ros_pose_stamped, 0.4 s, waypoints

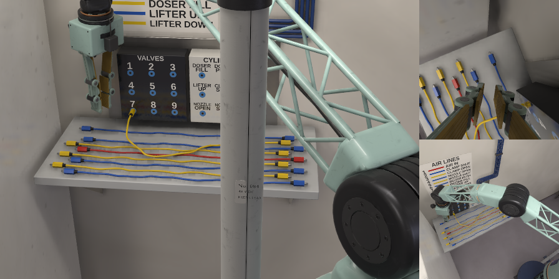R 879 647 115, 6 6 -100, 86 -52 2, 22. Camera -681 174 856, 87 10 -48, 11 -99 -1
pose: {position: {x: 0.8786, y: 0.6474, z: 0.1152}, orientation: {x: -0.870, y: -0.491, z: -0.041, w: 0.010}}
gripper: {position: 0.0224}

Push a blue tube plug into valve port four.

pose: {position: {x: 0.9062, y: 0.6914, z: 0.0793}, orientation: {x: -0.745, y: -0.665, z: -0.049, w: 0.011}}
